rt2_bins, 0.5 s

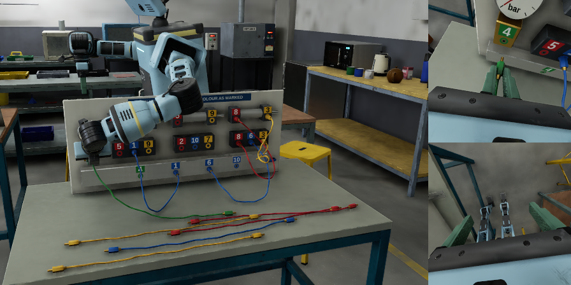R 346 -120 326, 0 0 -100, 0 -100 0, 110. L 350 430 174, 1 -76 -65, -100 -2 1, 14. Base. Camera 395 1833 671, -31 -90 -30, -95 32 1

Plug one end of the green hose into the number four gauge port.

0 128 128 128 128 128 128 0 130 106 126 128 128 123 255 128 128 128
